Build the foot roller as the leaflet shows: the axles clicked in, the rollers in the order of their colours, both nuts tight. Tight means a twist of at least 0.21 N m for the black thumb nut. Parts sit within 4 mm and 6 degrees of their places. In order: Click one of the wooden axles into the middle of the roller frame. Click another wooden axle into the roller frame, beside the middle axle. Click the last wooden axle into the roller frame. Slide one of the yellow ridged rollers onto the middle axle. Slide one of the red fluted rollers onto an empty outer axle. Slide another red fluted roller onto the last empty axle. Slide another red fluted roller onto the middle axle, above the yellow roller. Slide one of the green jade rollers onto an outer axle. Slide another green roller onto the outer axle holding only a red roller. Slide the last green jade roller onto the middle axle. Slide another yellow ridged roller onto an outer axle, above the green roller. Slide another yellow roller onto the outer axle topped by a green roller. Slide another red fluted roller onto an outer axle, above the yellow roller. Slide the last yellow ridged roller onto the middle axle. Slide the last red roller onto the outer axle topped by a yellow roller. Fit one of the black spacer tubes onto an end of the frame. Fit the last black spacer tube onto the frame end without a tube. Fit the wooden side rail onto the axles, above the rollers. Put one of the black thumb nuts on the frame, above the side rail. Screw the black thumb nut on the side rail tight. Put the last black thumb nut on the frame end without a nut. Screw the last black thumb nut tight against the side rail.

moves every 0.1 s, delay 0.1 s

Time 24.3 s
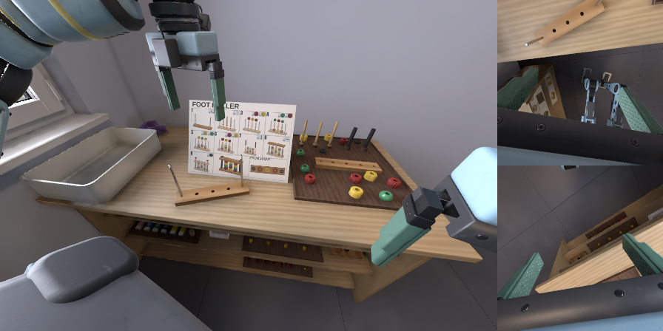C538 R552544261500600500412500548110e616505221 L476529331500600500588500453110e408505310 E528539

hold
B502500503
B508499512
B516498525
B525497537
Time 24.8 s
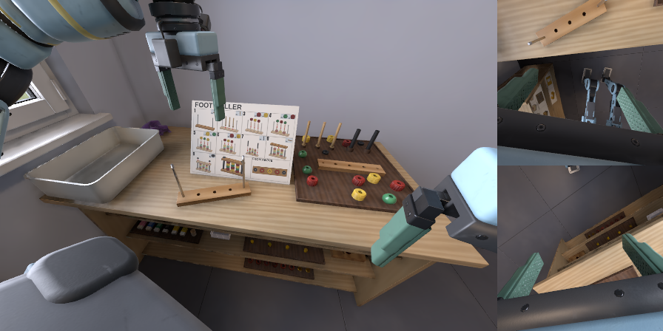C538 R552544261500600501412500548110e616505219 L476529331501600500588500453110e409505310 E528539

B533497548
B539497557
B543497565
B547497572
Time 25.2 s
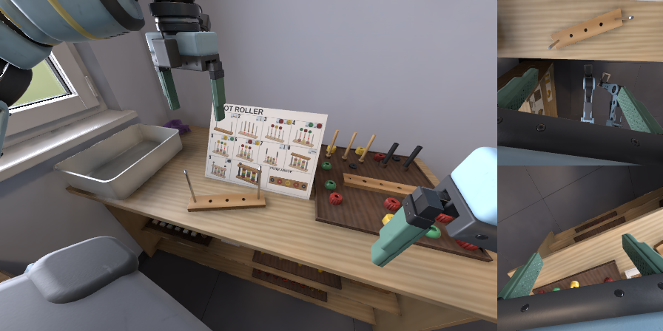C538 R552544261500600500412500548110e615505216 L476529331500600500588500453110e410505310 E528539

B550497575
B551497576
B550497576
B549497574
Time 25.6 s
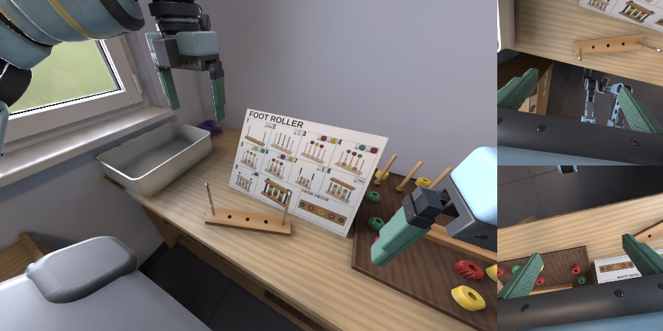C538 R552544261500600500412500548110e615505215 L476529331500600500588500453110e410505309 E528539

B546497569
B541498562
B536498554
B529498545
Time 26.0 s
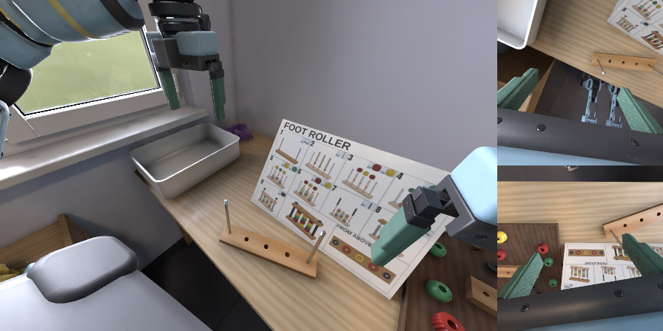C538 R552544261500600500412500548110e615505216 L476529331500600500588500453110e409505309 E528539

B522498534
B514498522
hold
hold
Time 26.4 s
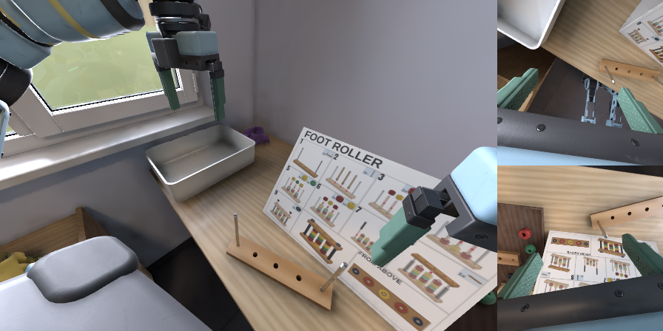C538 R552544261500600500412500548110e616505220 L476529331500600500588500453110e408505309 E528539

hold
hold
hold
R504494502
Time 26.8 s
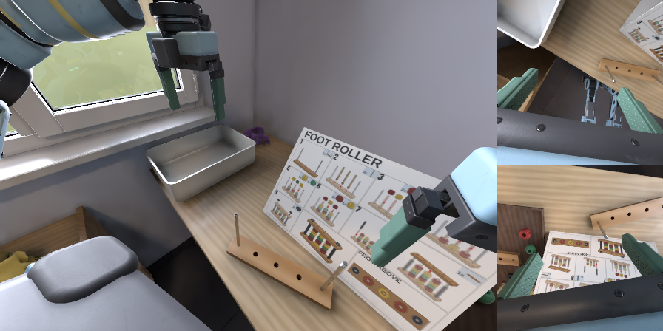C538 R552544261500600500412500548110e616505221 L476529331500600500588500453110e408505310 E528539

R510488503
R526486507500502500500
R543489511500503500500
R555494515500503500500e516512479
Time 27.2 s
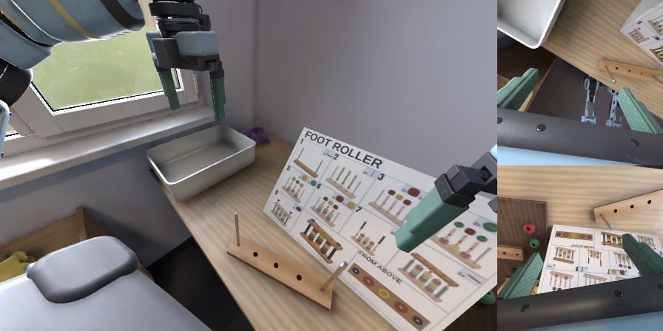C538 R560539263500600500413500549110e618505218 L476529331501600500588500453110e409505310 E528539

R560498517500503500460e515512479
R563501517500504500460
R563503517500504499460
R564505518500504499460
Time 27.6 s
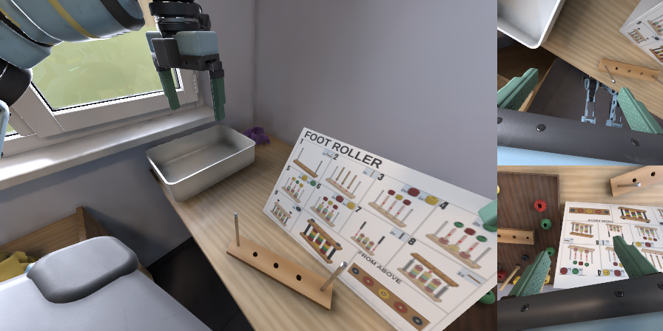C538 R586539270499600500416499554080e625511210 L476529331501600500588500453110e408505310 E528539

R563507518501504499460e504502491
R563508518501504499474e502499493
R564507518501504499500e501503500
R563510518500503499500e499505508
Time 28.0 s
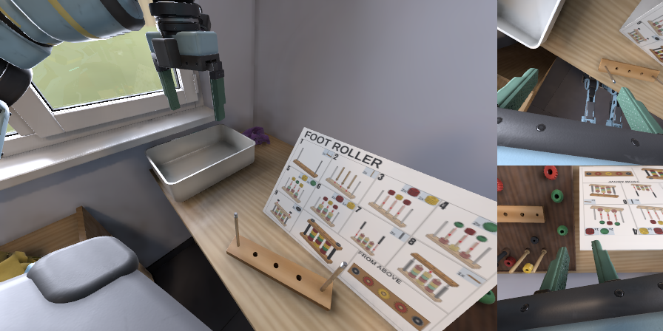C538 R614542277499600500419500559033e627514206 L476529331500600500588500453110e408505310 E528539

R562513519500503499500
R561518518501504499500
R558523517501504499500
R547529514
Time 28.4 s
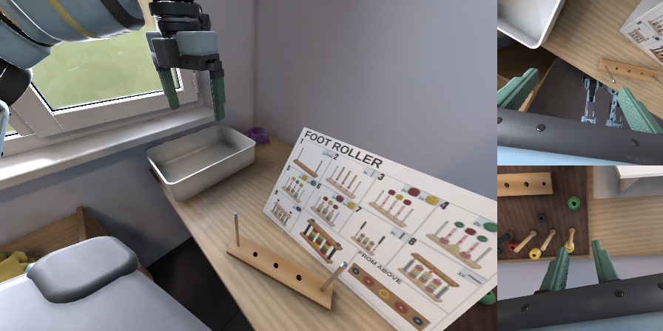C538 R640548284499600500422499563033e626517211 L476529331500600500588500453110e408505309 E528539

R535536511500502498500
R519542507
R507544503
R501535501501500500500
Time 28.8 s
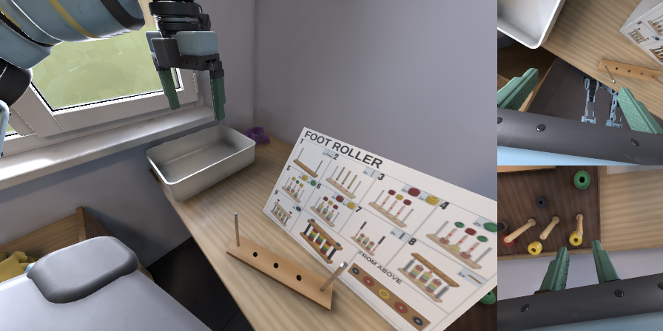C538 R653564288500600499424501565033e625524218 L476529331500600500588500453110e408505309 E528539

R500523501
R499511501
hold
R500500500
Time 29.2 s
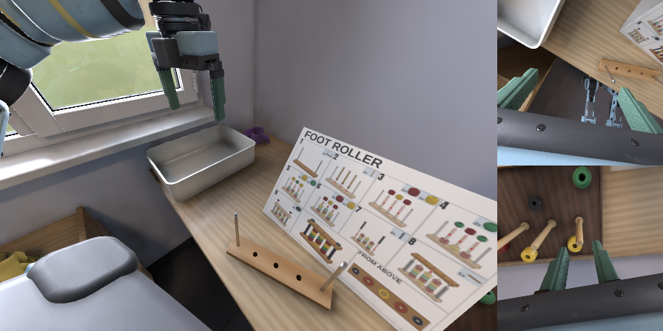C538 R653573288500600500424500565033e627529216 L476529331500600500588500453110e408505309 E528539

hold
R500502500
R500507500
R501514500
R501524499
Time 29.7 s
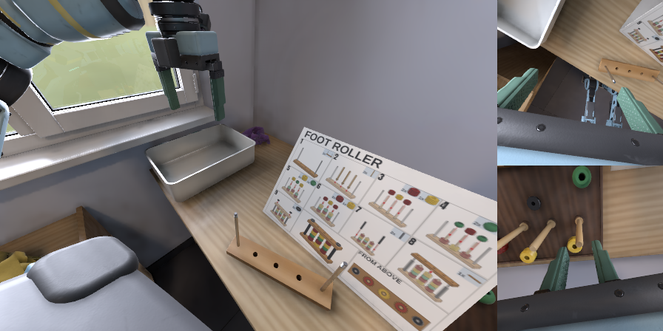C538 R653575288500600500424500565033e627529216 L476529331500600500588500453110e408505310 E528539

R501530499
R500530500e502510497
R500526500e501507497
R500518500
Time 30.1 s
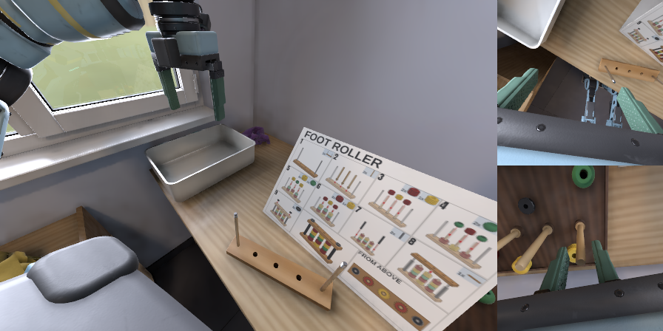C538 R653587288500600500424500565033e628534215 L476529331500600500588500453110e408505310 E528539

R500510500500500500474
R500505500
hold
hold
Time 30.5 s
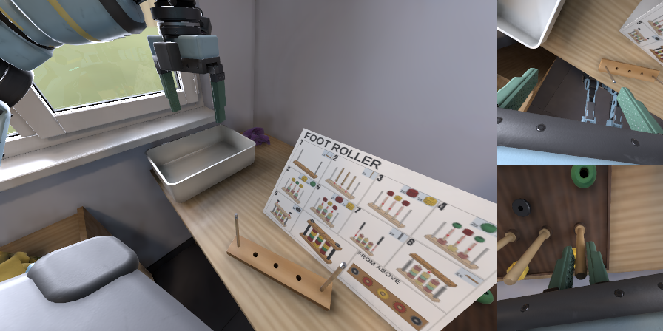C538 R654592288500600500424500565012e629537215 L476530331500600500588500453110e408505310 E528539

hold
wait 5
R500500499
hold
hold
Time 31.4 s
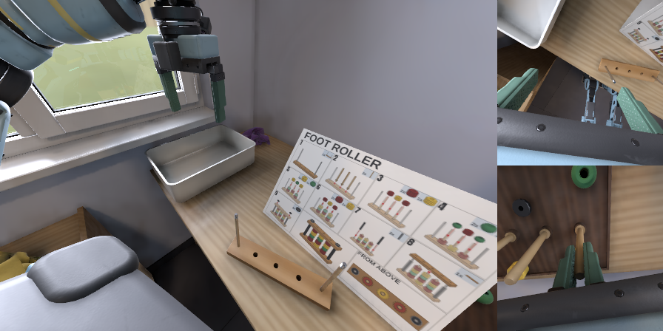C538 R654592288500600500424500565011e629537214 L476530331500600500588500453110e408505310 E528539

R500492500
R499484499
R495479494
R490481488500499500500
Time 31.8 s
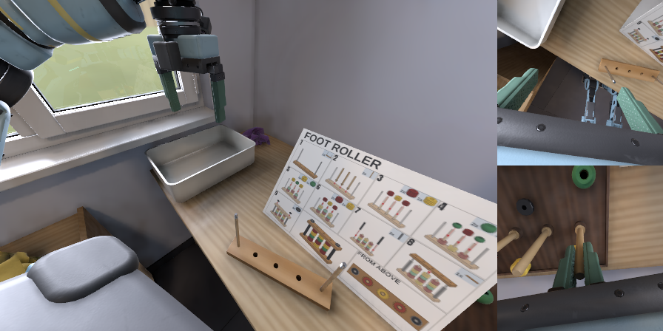C538 R653588287500600500424500565011e629535214 L476530331500600500588500453110e408505310 E528539

R480485477500498500500
R470491466500498500500
R461494458500498501500
R454497454499497501500
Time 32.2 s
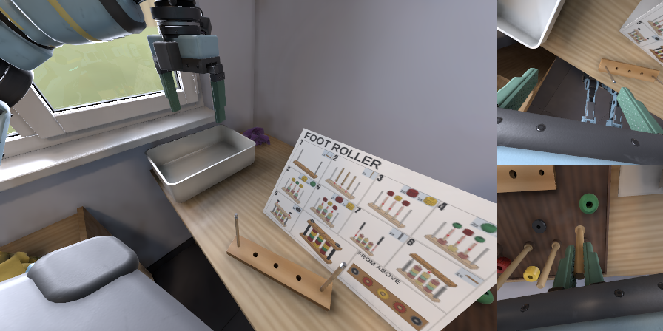C538 R643582276501600500422501563011e633533202 L476530331500600500588500453110e408505310 E528539

R450499455499496501500
R446500458499496501500e501501463
R444501462499496501500e500499472
R441501466499495501500e499499482
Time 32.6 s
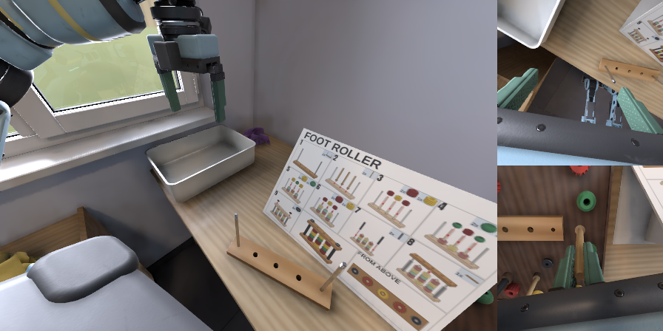C538 R622581258501600500419501558011e635534183 L476530331500600500588500453110e408505310 E528539

R438500472499495501500e500498493
R436500479499495501500e500496508
R435501488499495501500e499492526
R434501496499495501500e497488542
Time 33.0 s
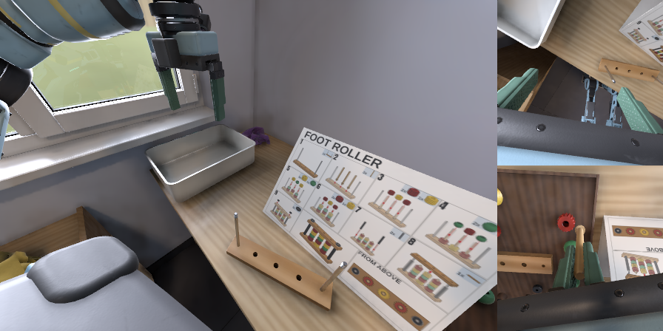C538 R595580247501600500415501552011e635532180 L476529331500600500588500453110e408505310 E528539

R434500506499495501500e493487558
R435500515499495501500e487485568
R437501523499495501500e478486574
R440501530500495501500e470489573
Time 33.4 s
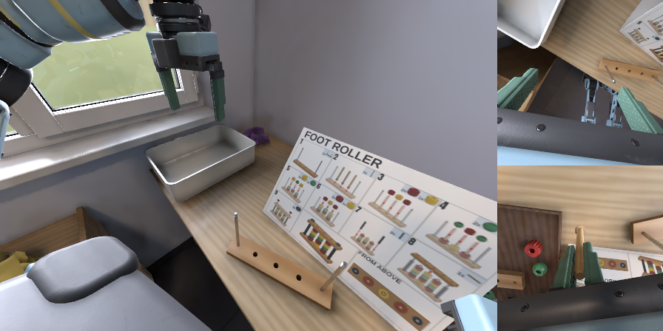C538 R567580251501600500411501546011e631526203 L476529331500600500588500453110e408505310 E528539

R443501536500496501500e463491569
R446501540500496501500e458492562
R447501545500496501500
R451502547501496501500
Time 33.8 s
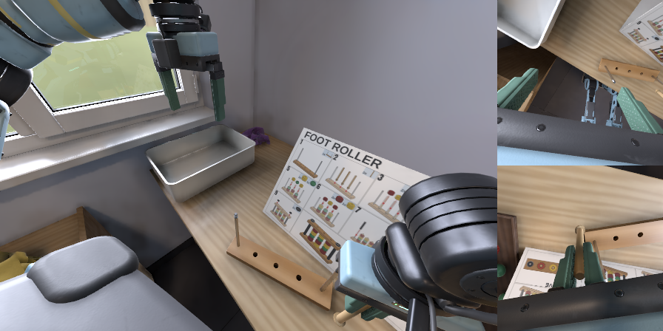C538 R543581266501600499408501540011e616522232 L476529331500600500588500453110e408505310 E528539

R455502548501497501500
R460503545501497501500
R470504535e465503524
R482504523501498500500e479501513
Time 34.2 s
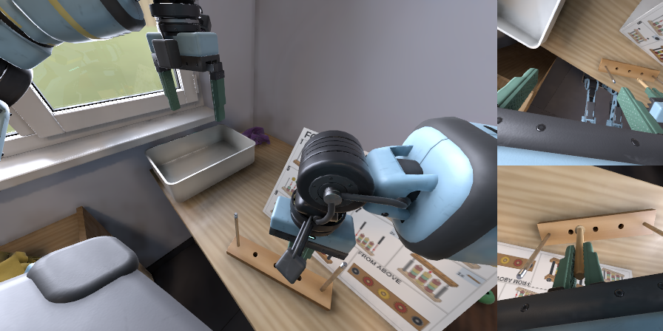C538 R525582285500600499407501535011e597524250 L476529331500600500588500453110e408505310 E528539

R491504512e488501507
R496504504
hold
hold
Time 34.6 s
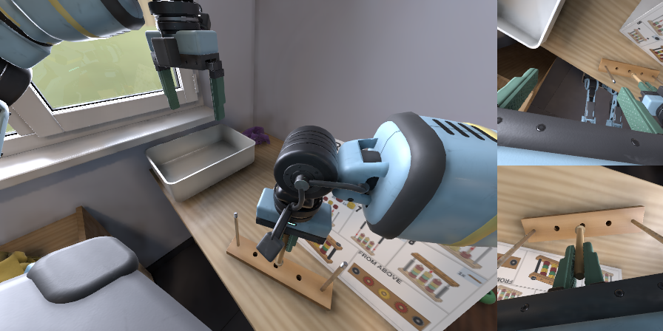C538 R522583289501600500406501534011e590524254 L476529331500600500588500453110e408505309 E528539

hold
R499506502500500501500
R498511504
R498513503
R499513501
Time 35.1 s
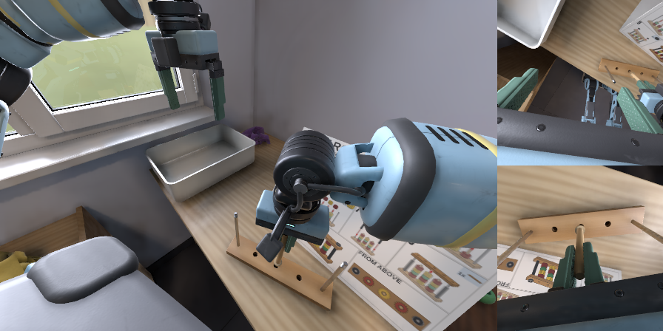C538 R521586290500600500406500534010e590525255 L476529331500600500588500453110e408505310 E528539

R500512500
R501511500
R500513500
R500514500
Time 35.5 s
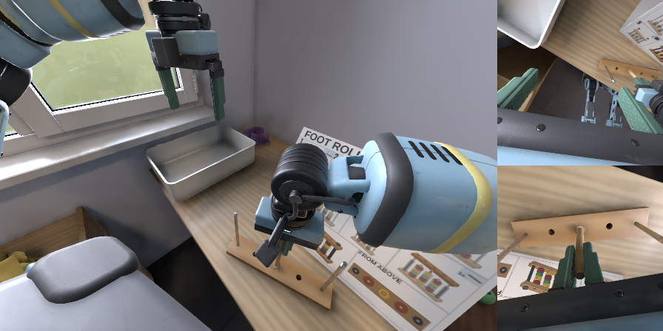C538 R521591290500600500406500534011e590528255 L476529331500600500588500453110e408505310 E528539

R500513499
hold
R500495500
R500490500
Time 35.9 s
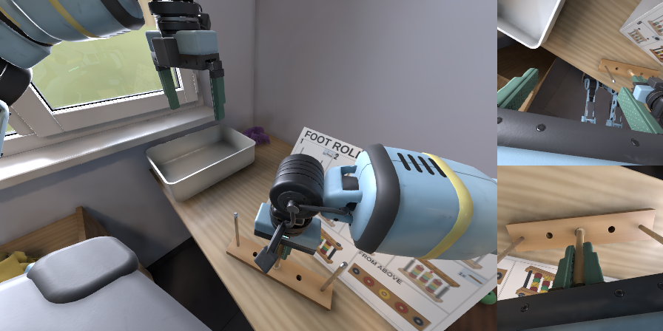C538 R521595290500600500406500534011e590530256 L476529331500600500588500453110e408505309 E528539

R500492500
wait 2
R500500500500500501500
hold
R500500500500500500511
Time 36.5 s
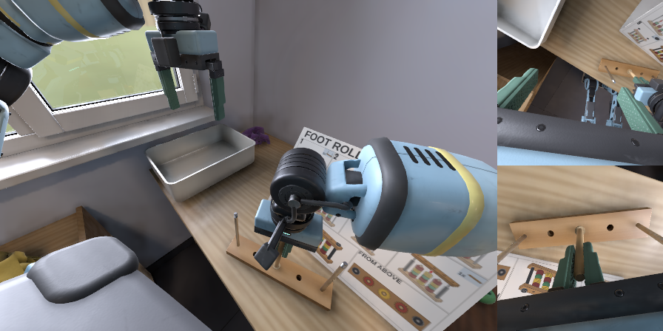C538 R521592290500600500406500534011e590529256 L476529331500600500588500453110e408505309 E528539

hold
hold
hold
R500496500
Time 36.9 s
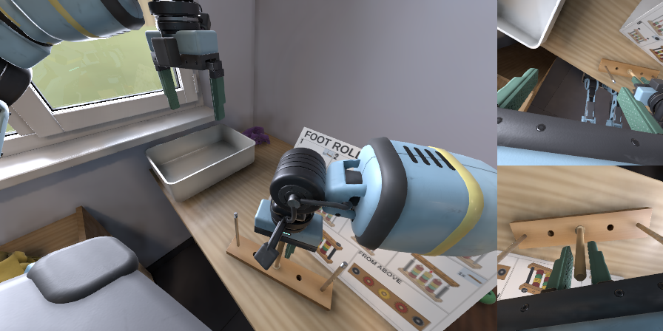C538 R521592290500600500406500534022e590529256 L476529331500600500588500453110e408505309 E528539

R500489500
R500477500
R500465500
R505461496500501500500e504476492
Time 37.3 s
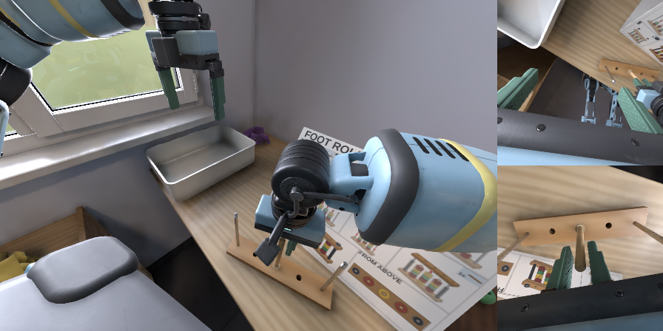C538 R521587290500600500406500534022e590527255 L476529331500600500588500453110e408505309 E528539

R512465490
R524473481500502500500
R537482471499504500500
R547489466499505500500
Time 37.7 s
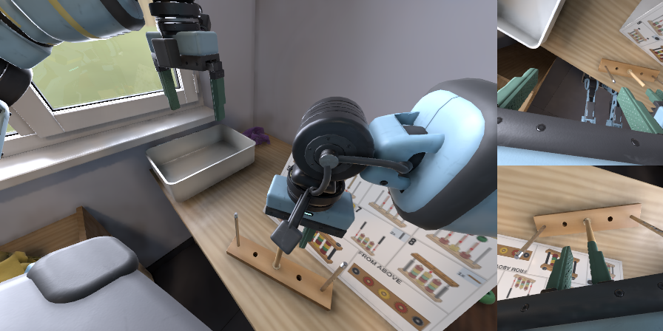C538 R527572286500600500407500536022e596519250 L476529331501600500588500453110e408505310 E528539

R552496465500506500500e546500457
R554500466500506500510e545502451
R555501469499506500500e540506449
R557501473499506499500e536510447
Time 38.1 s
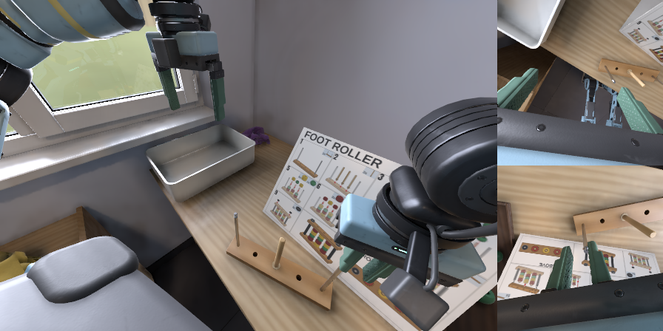C538 R548569272499600501410499544026e615518232 L476529331500600500588500453110e408505310 E528539

R558501476500506499500e532512444
R559502480500506500500e526512443
R561502484499506500500
R562502488499506499500
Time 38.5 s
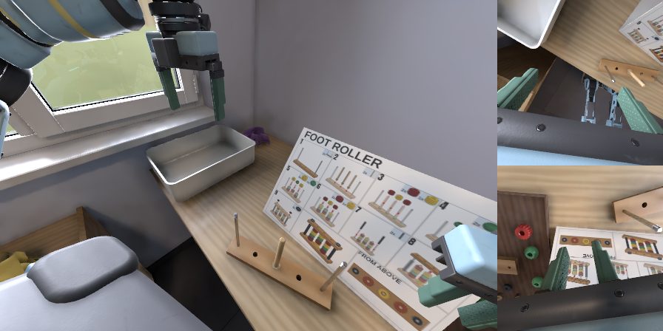C538 R573570261499600501414499552032e629523207 L476529331501600500588500453110e408505310 E528539

R561501492500506499500
R563501497500506499500
R563501501500506499500e503506473
R563501505500506500500
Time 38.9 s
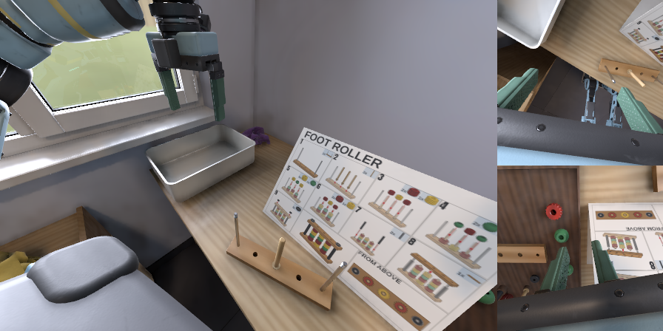C538 R601570257499600500419499559032e634530188 L476529331500600500588500453110e408505310 E528539

R563501509500506499500
R563502513500506499500
R562502517500506499500
R561502520500506499500
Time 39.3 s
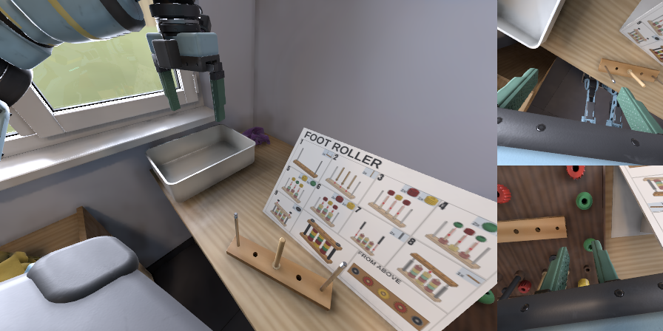C538 R628571260499600500425499566032e635532184 L476529331500600500588500453110e408505310 E528539

R560502523500505499500e497496527
R557503524501505499500e496494533
R550503524501505498500
R538504520500504498500
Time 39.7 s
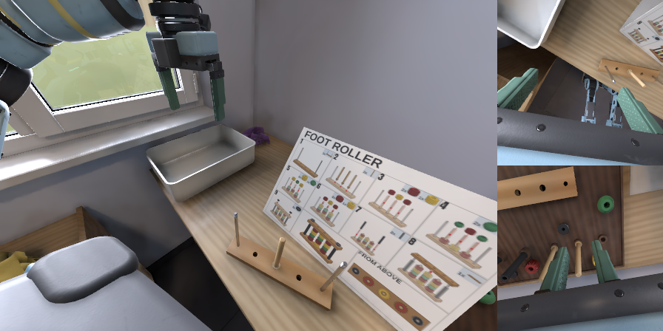C538 R654572268499600500431499572032e634530195 L476529331500600500588500453110e408505310 E528539

R523505514
R511504508
R504502504
hold
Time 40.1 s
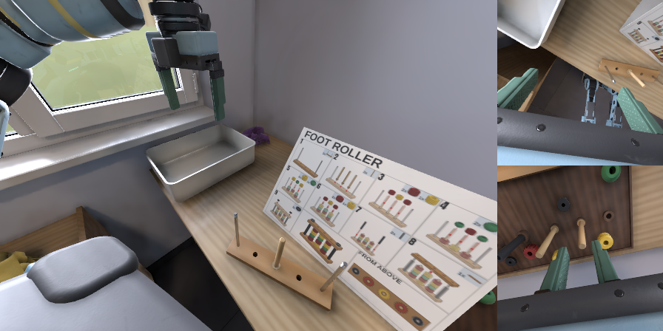C538 R665574273500600499433500575032e631530205 L476529331500600500588500453110e408505309 E528539

hold
hold
hold
R500500501
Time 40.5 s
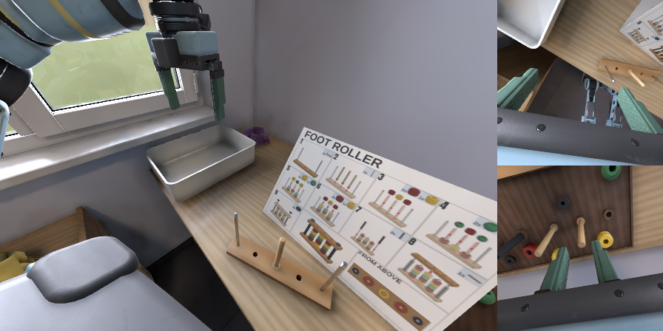C538 R665574274500600500433500575032e631530205 L476529331500600500588500453110e408505310 E528539

hold
R500500501
hold
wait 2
R500507500
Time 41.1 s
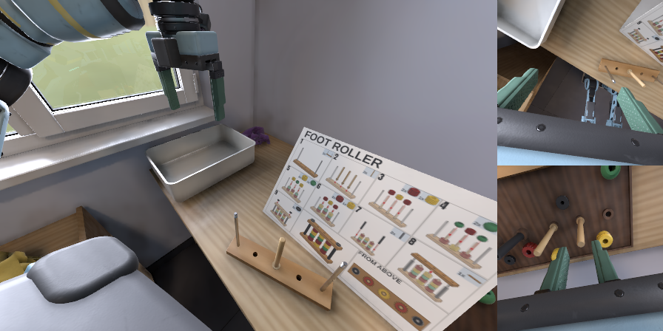C538 R665574274500600500433500575032e631530206 L476529331500600500588500453110e408505310 E528539

R500514501
R500523501
R500528500
R500529500
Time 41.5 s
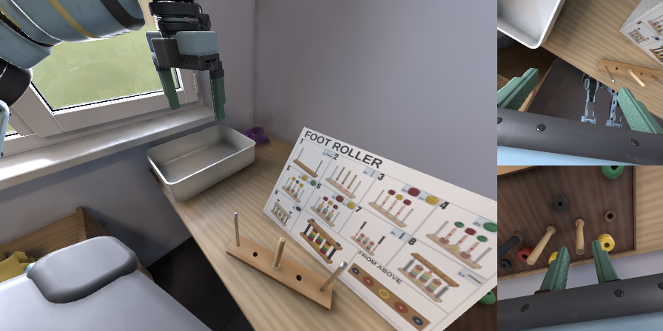C538 R665581275500600500433501575032e632533205 L476529331500600500588500453110e408505310 E528539

R500524500
R500517500
R500510500501500500474
hold
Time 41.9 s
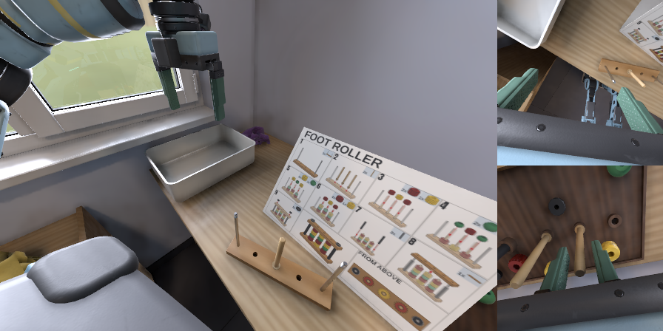C538 R665591275500600500433501575032e632537205 L476529331500600500588500453110e408505310 E528539

hold
R500500500
hold
hold
R500491500
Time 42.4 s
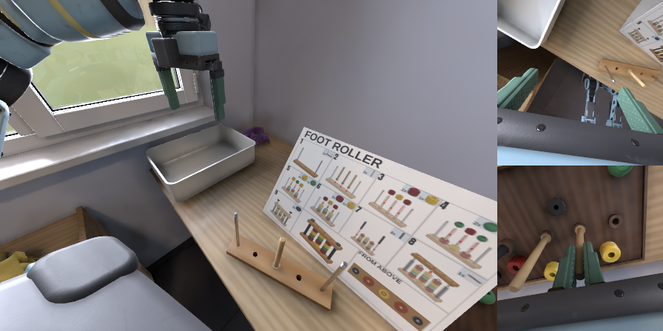C538 R665591274500600500433500575011e632538204 L476529331500600500588500453110e408505310 E528539

R500480500
R500464500
R500451500
R498445499
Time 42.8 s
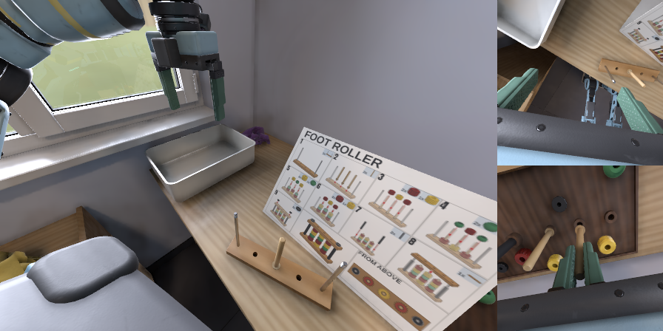C538 R665580274500600501433500575011e632534204 L476529331500600500588500453110e408505310 E528539

R493447497499500500500
R479455491499498500500e499478491
R464462485499497500500
R451471481500496500500
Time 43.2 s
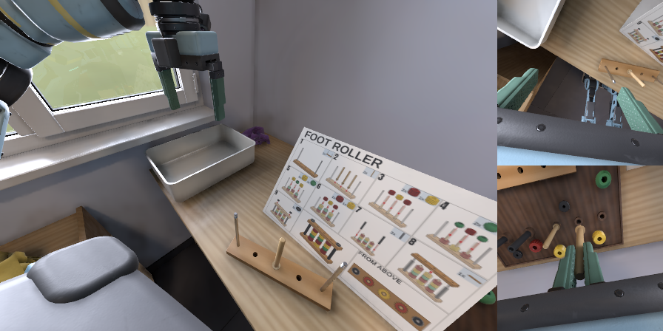C538 R659558272501600500432500573011e631525204 L476529331500600500588500453110e408505309 E528539

R442479480500495501500
R437486480499495501500
R436491483499495501500
R434494486499494501500
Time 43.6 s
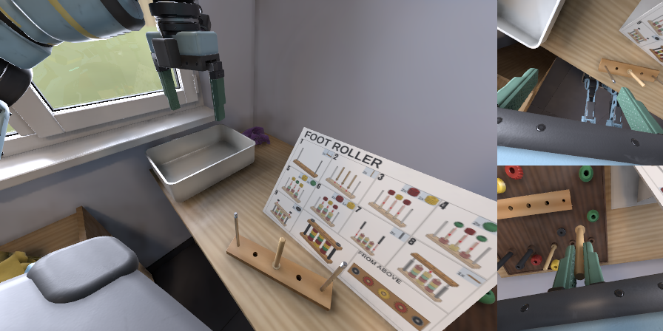C538 R634549264501600500427501569011e632523192 L476529331500600500588500453110e408505310 E528539

R433497489499494501500e499494498
R432499492500494501500e497491506
R431500496500494502500e496491514
R432501500499494502500e493488524
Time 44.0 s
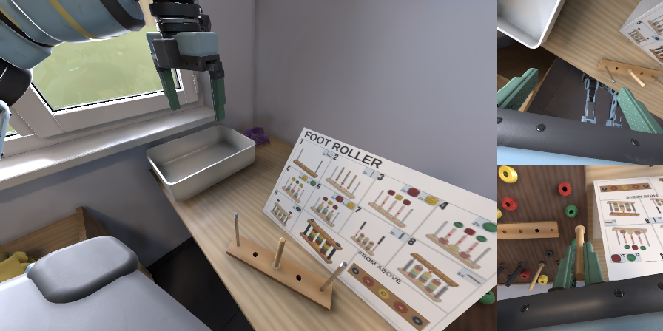C538 R606548260502600501421501562011e632520192 L476529331500600500588500453110e408505310 E528539

R432501504499494501500e489484532
R433501508500494501500e485483538
R433501512500494501500e480483544
R434501516500494501500e474483549
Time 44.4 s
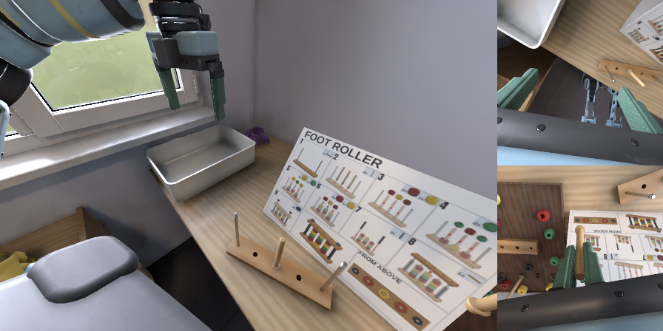C538 R577548263501600500416501554011e627514204 L476529331500600500588500453110e408505310 E528539

R435501519500494501500e469484550
R436501523500494501500e463485550
R438501527500494501500e458488549
R439500530500494501500e454491547
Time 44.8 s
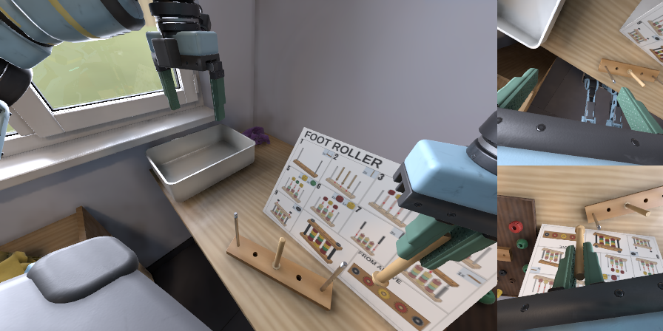C538 R549548271501600500412501547011e614506226 L476529331500600500588500453110e408505310 E528539

R439501533500495501500e450494544
R441504536501495501500e447498540
R444508538501495501500e447502535
R451515536501495501500
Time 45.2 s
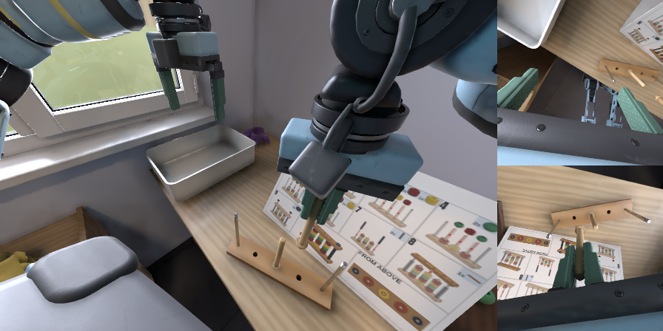C538 R524549286501600500408501540011e592503245 L476529331500600500588500453110e408505310 E528539

R460525531500496501500
R473536521501497501500
R485545512
R495552505
